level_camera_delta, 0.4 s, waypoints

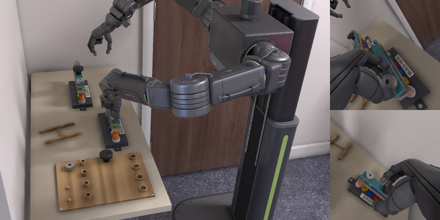R -218 643 1430, 0 100 0, -96 0 -27, 35, tips 13 15 104, 20 63 105, 5 63 105, -8 34 55, -18 33 50. L -136 744 1140, 0 100 0, 25 0 -97, 23, tips 11 -19 105, 24 -54 105, 5 -56 106, -9 -36 47, -19 -35 42. Base. Camera 856, 2 53 85, 100 -4 0

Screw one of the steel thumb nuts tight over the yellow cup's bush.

R501500500500500500499t500500500i500500500m500500500r500500500l500500499 L486500502500459501510t501505500i501492500m500493500r500500501l501501503 B500500500
